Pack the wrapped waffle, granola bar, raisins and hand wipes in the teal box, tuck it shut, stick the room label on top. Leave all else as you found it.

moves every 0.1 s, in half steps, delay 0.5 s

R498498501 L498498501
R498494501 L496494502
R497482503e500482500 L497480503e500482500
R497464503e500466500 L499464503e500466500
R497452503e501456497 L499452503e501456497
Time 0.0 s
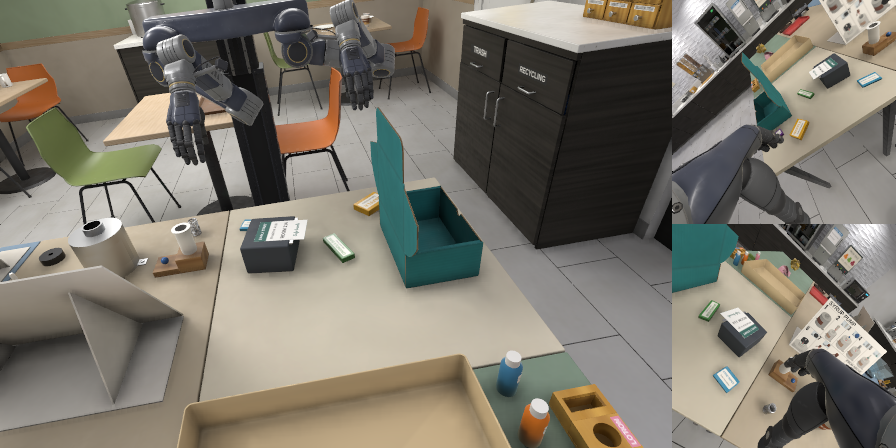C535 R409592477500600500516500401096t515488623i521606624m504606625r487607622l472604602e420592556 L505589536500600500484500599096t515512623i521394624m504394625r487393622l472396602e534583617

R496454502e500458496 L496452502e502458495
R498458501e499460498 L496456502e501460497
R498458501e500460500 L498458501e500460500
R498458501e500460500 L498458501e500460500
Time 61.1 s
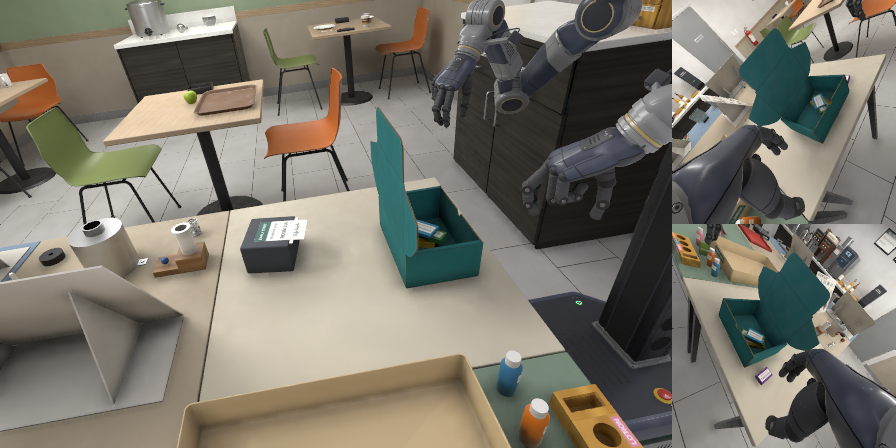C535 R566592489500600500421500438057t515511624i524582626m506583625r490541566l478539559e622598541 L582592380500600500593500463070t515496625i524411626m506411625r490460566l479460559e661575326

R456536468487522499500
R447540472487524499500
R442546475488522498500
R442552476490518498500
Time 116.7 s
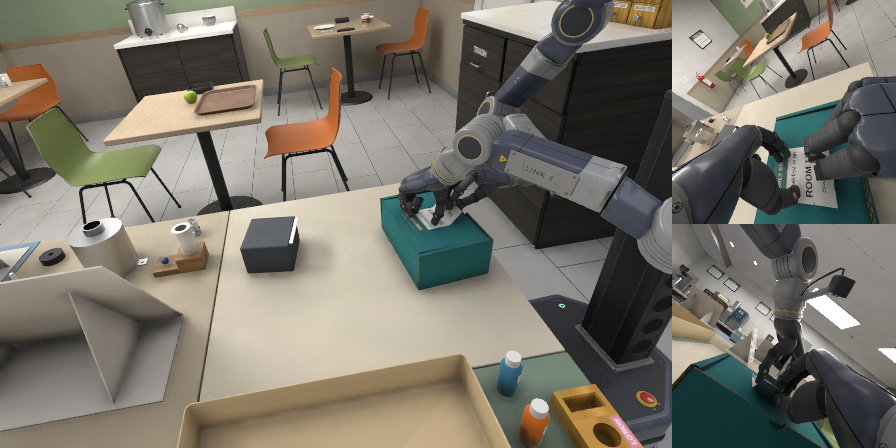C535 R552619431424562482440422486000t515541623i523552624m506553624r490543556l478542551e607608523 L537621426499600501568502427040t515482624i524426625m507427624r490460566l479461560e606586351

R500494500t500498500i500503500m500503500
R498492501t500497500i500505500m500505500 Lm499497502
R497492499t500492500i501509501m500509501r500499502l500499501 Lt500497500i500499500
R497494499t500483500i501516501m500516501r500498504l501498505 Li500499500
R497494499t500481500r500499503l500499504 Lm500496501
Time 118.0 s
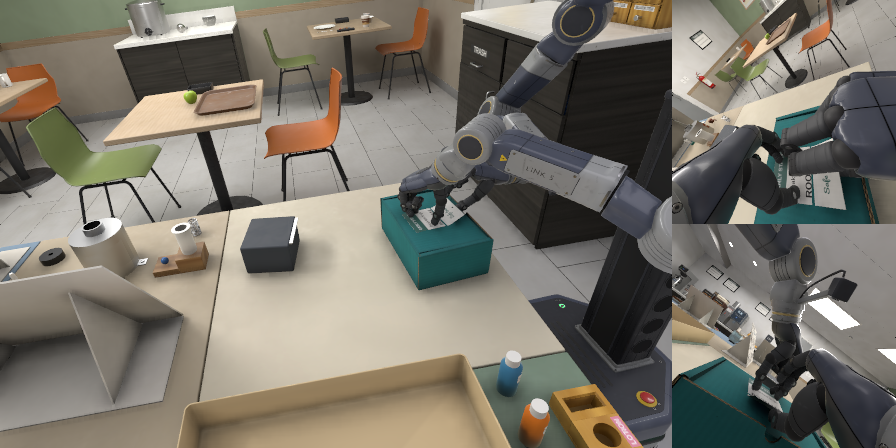C535 R551617431423562482440421486039t515518623i524571625m506572625r490541563l479539556e607608523 L537621427498600501568502427040t515482624i524425626m506427625r490460566l479461560e606586351

R536494509t500504500
R532498508500500500500t499505500 Li500500501
R525500507 L501514497
R518500506
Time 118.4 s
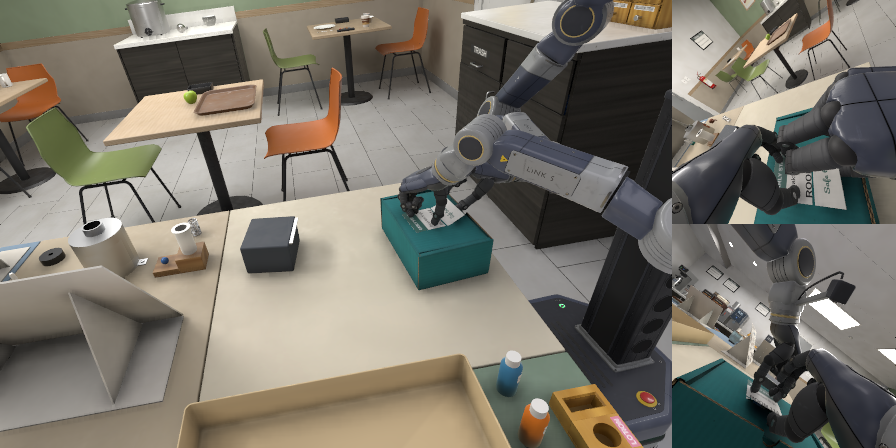C535 R551616431423562482440421486043t515514624i524572625m506572625r490541565l479539559e607608523 L537621426498600501568502427040t515482624i524425626m506427625r490460566l479461560e607586351

R510500502
Rt500501500
hold
Lt500499499m499494502
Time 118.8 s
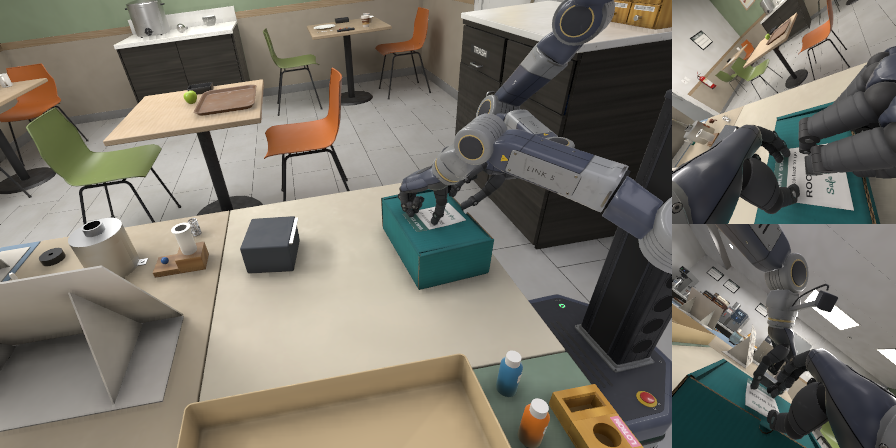C535 R557615433423562482440421486039t515518624i524572625m506572625r490541566l479539560e607607524 L537621427498600501568502427039t515480624i524425625m507426625r490460566l479461560e606586351

hold
Lt500499500
R500502500
R497502499
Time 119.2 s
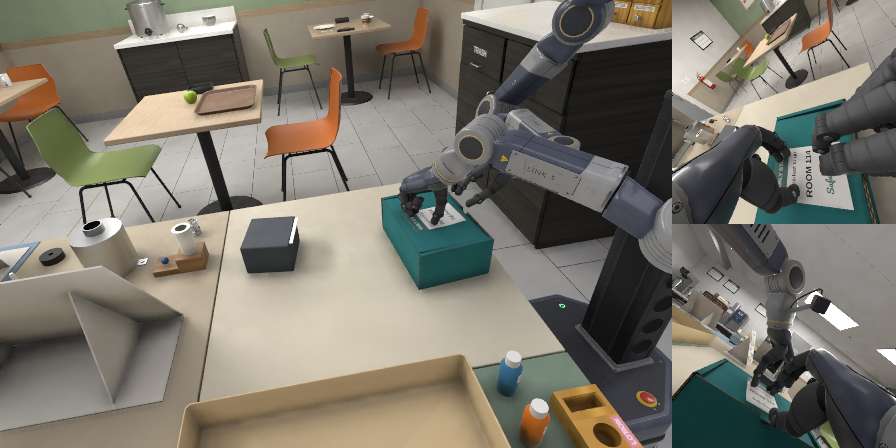C535 R560615433423562482440421486037t515521624i524572625m506572625r490541566l479539560e607607525 L537621426498600501568502427039t515480624i524425626m507426625r490460566l479461560e607586351

Lt500501500i500501499
R500500500
Lm500494503
Lt500501501i500499501
R499496509501498497500 L504508498t500502501i500499501
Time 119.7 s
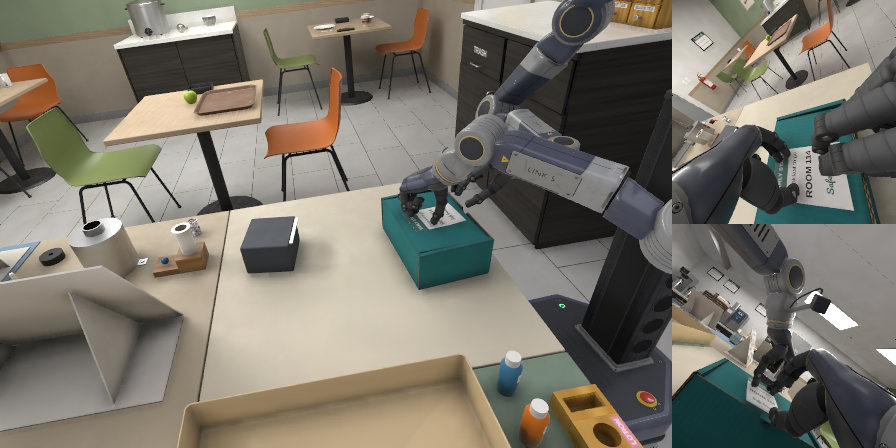C535 R560615433423562482440421486036t515521624i524572625m506572625r490541566l479539560e607607525 L537621427498600502568503427038t515479624i524426626m506426625r490460566l479461560e607586351

R499492524501494493500 L506500498
R496486543504492488500 L512492502
R491482562506488482500 L523484508499502498500
R485478578508484477500 L536480513m501498500
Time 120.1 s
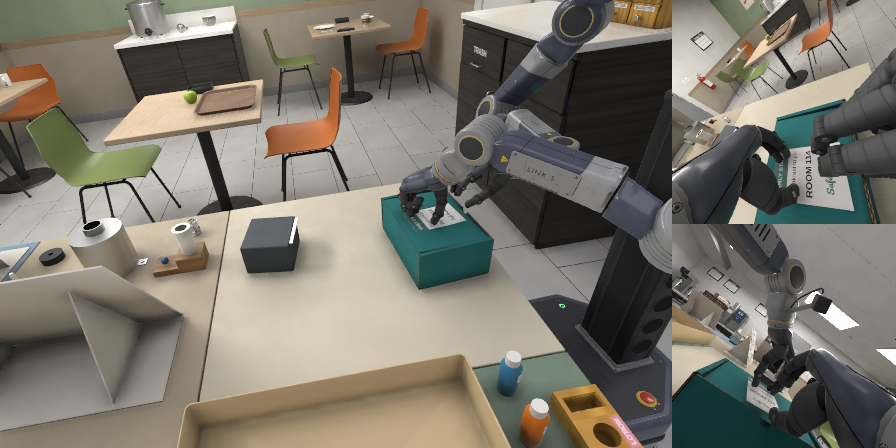C535 R560615433423562482440421486036t515521624i524572625m506572625r490541566l479539560e607607525 L537621427498600501568503427038t515480624i524427625m506426625r490460566l479461560e607586351

R477478585510482476500 L547486513m500504498e510500492
R470480584510480476500 L547498513m500505498
R465482582510480476500 L540508512t500499500
R463482576509482479500 L529516507m500502499
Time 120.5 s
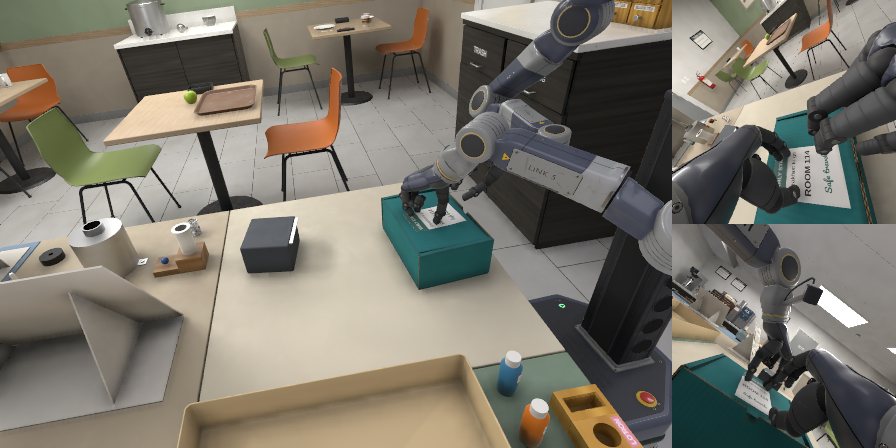C535 R559614439429567480435426481036t515521624i524572625m506572625r490541566l479539560e604602531 L538620427499600501568502427043t515481625i524426626m506421628r490460566l479461560e607586351

R465484567509482481500 L517520504
R472488553508484484500 L507518501
R479490537506488489500 L504516498
R488492522504494494500 L504512498
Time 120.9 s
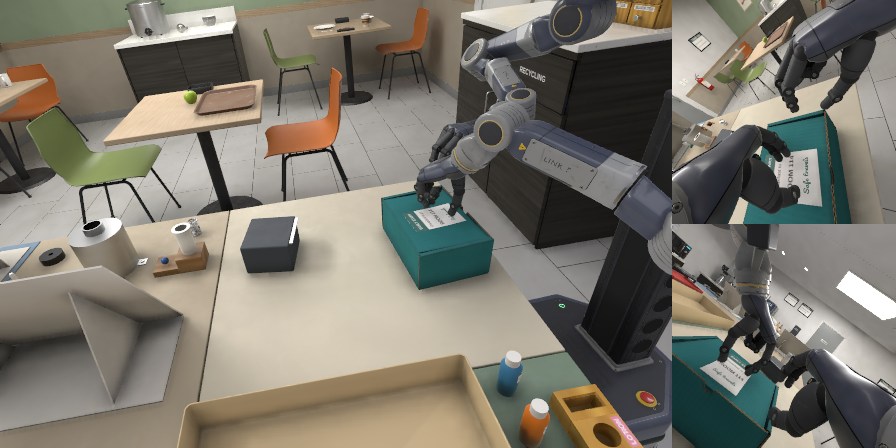C535 R553610458445580476427440467036t515521624i524572625m506572625r490541566l479539560e603576554 L547618430498600501567502426041t515481625i524426626m506424626r490460566l479461560e609587349

R493496509
R498500501
hold
hold
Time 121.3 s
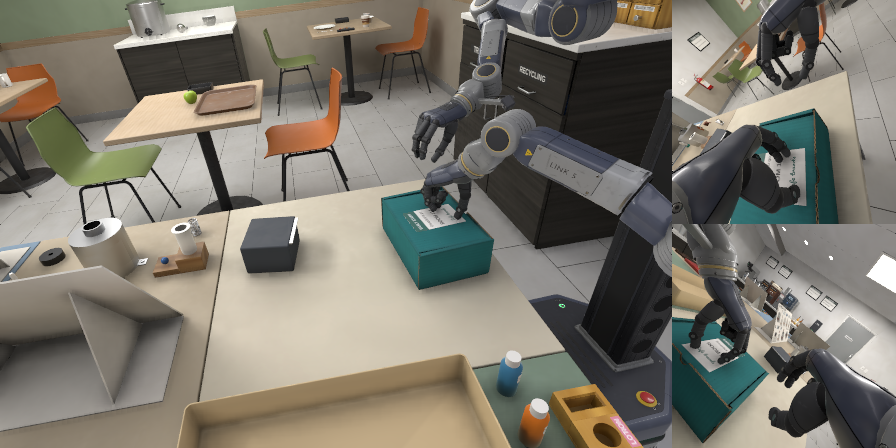C535 R547607471460588475425453454036t515521624i524572625m506572625r490541566l479539560e609546565 L550621431499600501567502426040t515481625i524426626m506426625r490460566l479461560e612590349

hold
Lm501500501
R504500498 Lt500500499
hold
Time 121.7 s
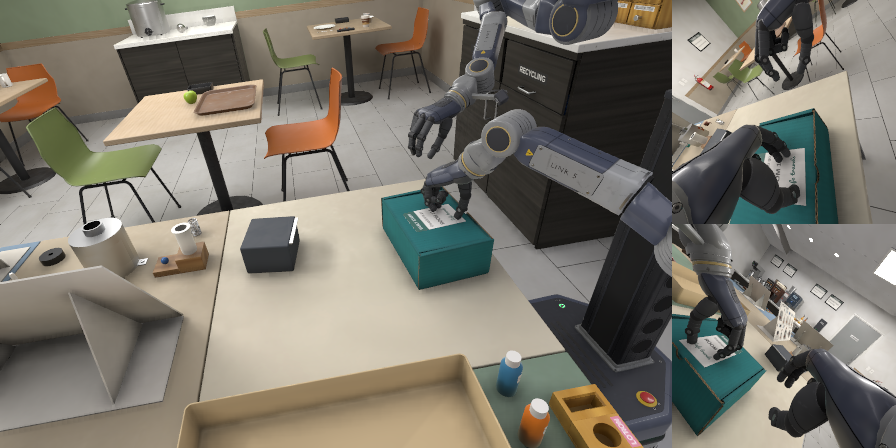C535 R545607473462589476425455452036t515521624i524572625m506572625r490541566l479539560e610540565 L550622431498600501567502426040t515481625i524426626m506426625r490460566l479461560e612590349

hold
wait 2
Re503506501
Re512524504 Lt500500501i500499500m500499502
Re519538505
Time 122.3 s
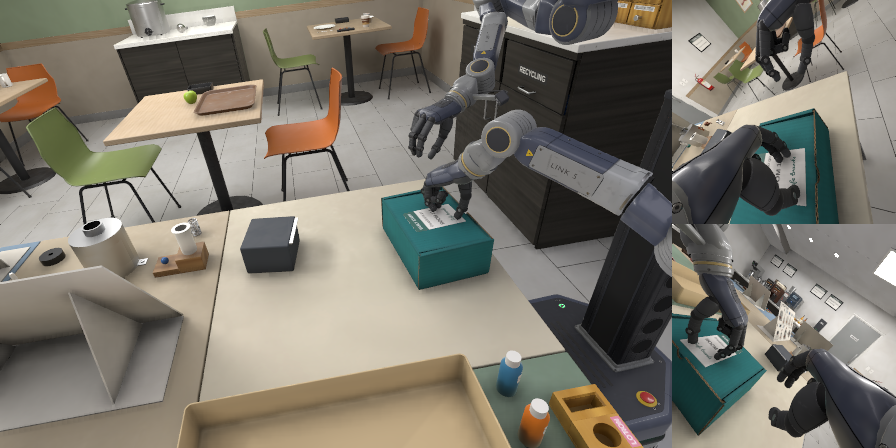C535 R546607473462589476425455452036t515521624i524572625m506572625r490541566l479539560e610541565 L550622431498600501567502426040t515481624i524426625m506426625r490460566l479461560e612590349

Rt500497500i500503500m500503500e519536505 L504510498t500503501i500496500m500495502
R500482504t500489500i500511500m500511500e515502505 L503500497t500513500i500488500m500485501
R498462510t500481500i500519500m500519500e512462504 L504486494t500524499i500481500m500475500e497498499
R497452519t500476500i500523500m500524500 L505470487499498498500t501524500i500476500m500464498e494484490
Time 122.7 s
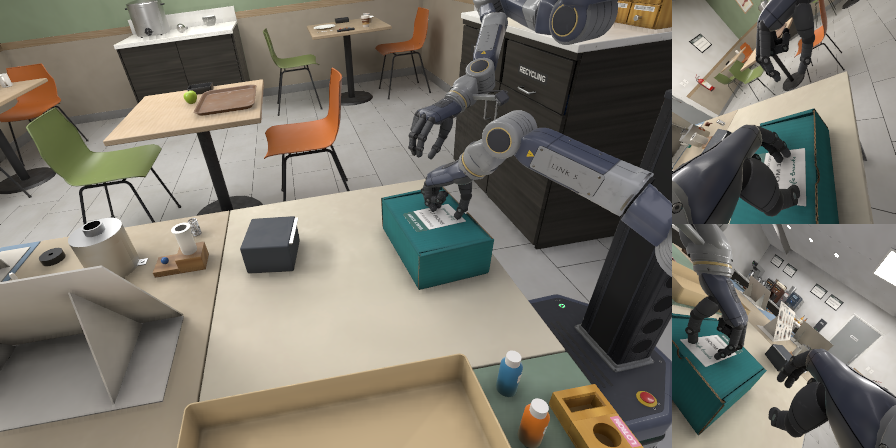C535 R546607473462589476425455452036t515521624i524572625m506572625r490541566l479539560e610541566 L550622431498600502567503426040t515481624i524426625m507426625r490460566l479461560e612590349

R496452528t500479499i499519500m500522499 L511458474500494500500t500518499i500482499m500478498e499478481
R498452531t500486499m500514499 L516450454498490501500m500492499
R498452531 L521444437498486501500m500503500
R498462531i500503500 L527448419500482500500m500504501
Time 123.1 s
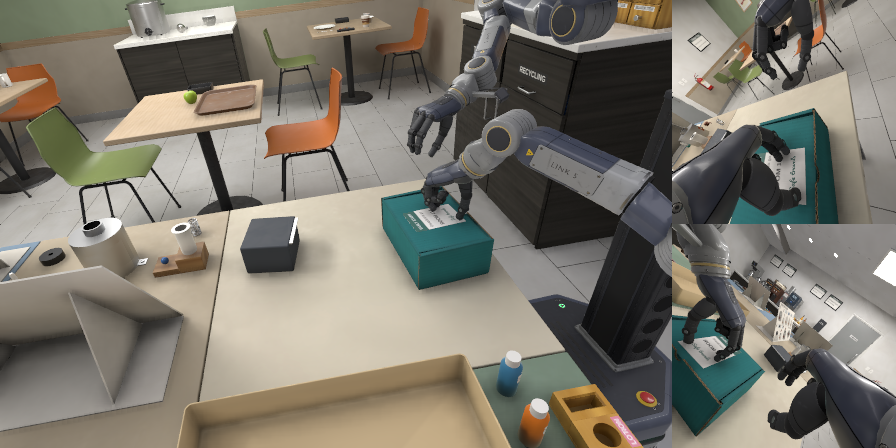C535 R546605474462589476425455452043t515518624i524576625m506576626r490541566l479539560e614546567 L550621431498600501567502426047t515484625i524421626m506424625r490460566l479461560e612590349

R497476529 L530454407500478500500e555490455
R497488519e518490501 L536460398497474499500e564490456
Re505502502 L540464392497472499500e572494459
L541466396499472498500e575496467
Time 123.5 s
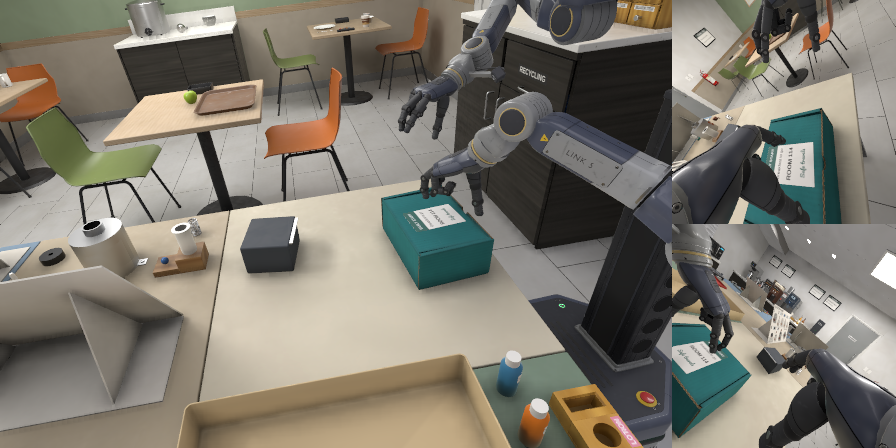C535 R544594480462589476425455452096t515490624i523602625m506604625r490541566l479539560e620532567 L552612423498600500571501430096t515510624i524399626m506392625r490460566l479461560e613587345

L542468402499474498500e571494473
L537470417499480498500
L532472430501484497500
L524474444501486497500
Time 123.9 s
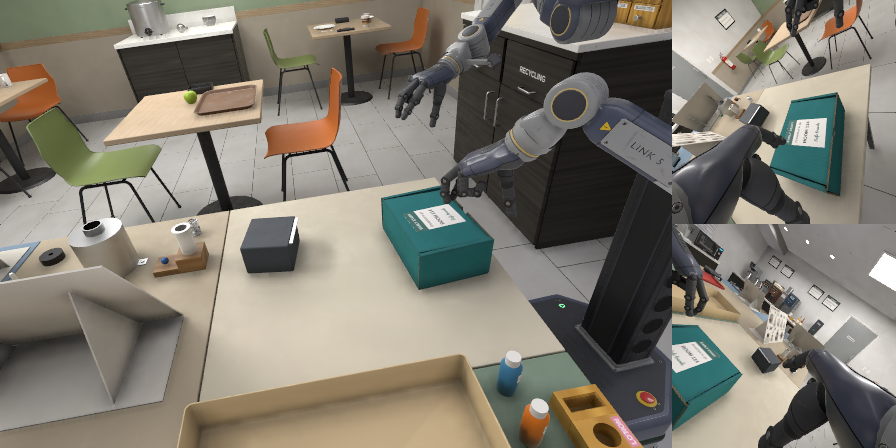C535 R543589485462589476425455452096t515490624i523603625m506604625r490541566l479539560e627524567 L558603405498600499581501442096t515511623i524399626m506396625r490460566l479461560e625585336

L520478455499490498500
L512486471
L506494489499498498500
hold
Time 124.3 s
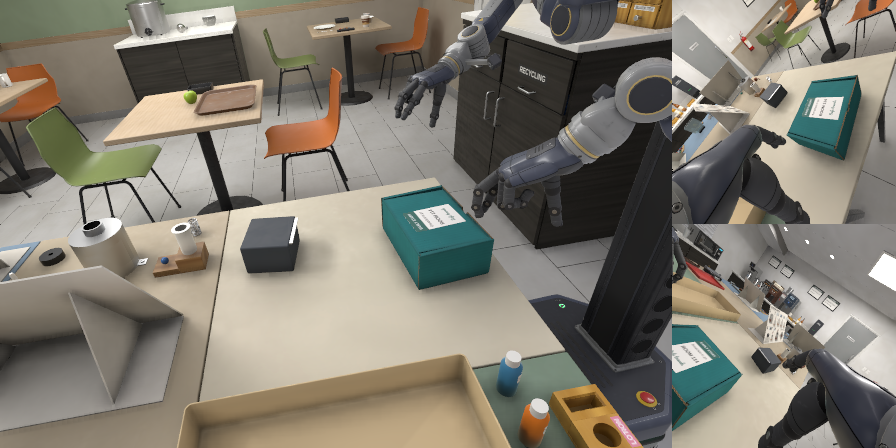C535 R543589485462589476425455452096t515490624i523602625m506604625r490541566l479539560e627525567 L567595383499600499591501460096t515511623i524399626m506396625r490460566l479461560e641584329

L501500502500500500500
R503498501
hold
hold
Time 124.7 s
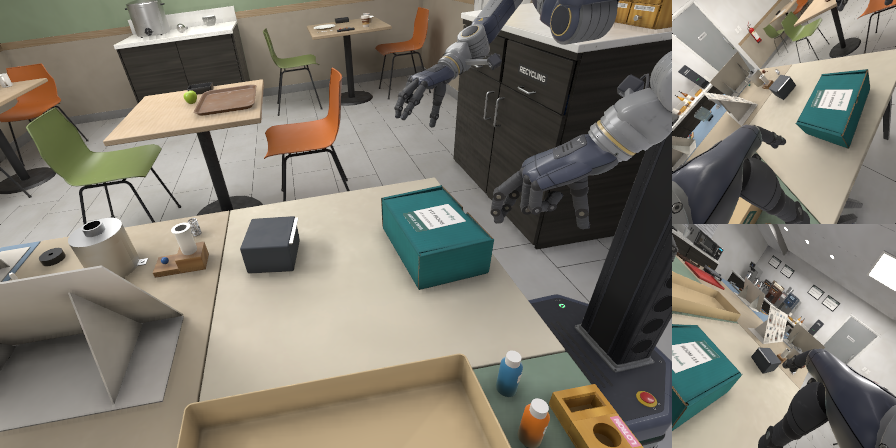C535 R543589485462589476425455452096t515490624i523602625m506604625r490541566l479539560e627525567 L571591374500600499594500465096t515511623i524399626m506396625r490460566l479461560e647583328

hold
hold
hold
hold
hold
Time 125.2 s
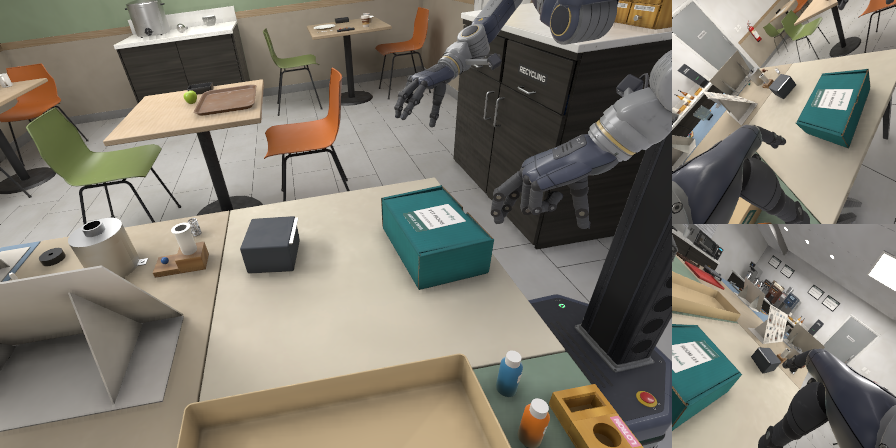C535 R543589485462589476425455452096t515490624i523602625m506604625r490541566l479539560e627524567 L571591374500600499594500465096t515511623i524399626m506396625r490460566l479461560e647583328

hold
hold
hold
hold
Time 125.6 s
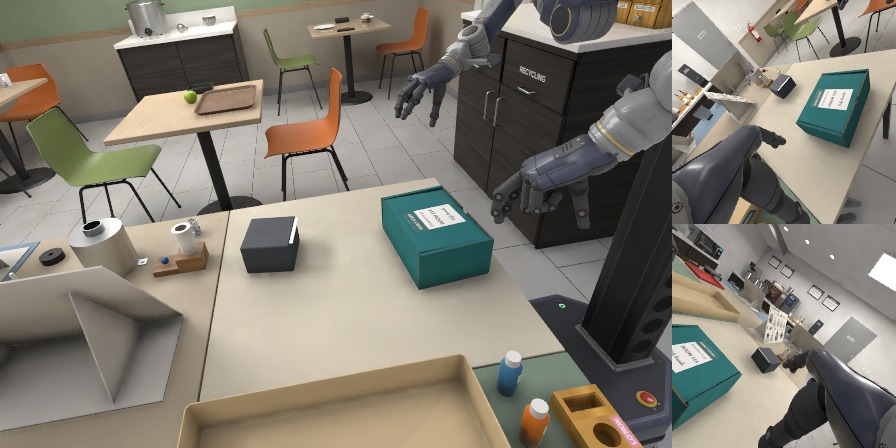C535 R543589485462589476425455452096t515490624i523602625m506604625r490541566l479539560e627524567 L570591374500600499594500465096t515511623i524399626m506396625r490460566l479461560e647583328

hold
hold
hold
hold
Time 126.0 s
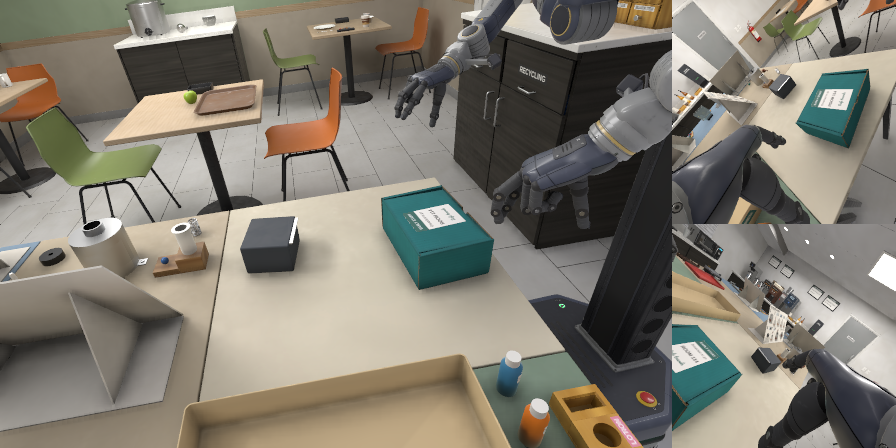C535 R543589485462589476425455452096t515490624i523602625m506604625r490541566l479539560e627524567 L571591374500600499594500465096t515511623i524399626m506396625r490460566l479461560e647583328

done
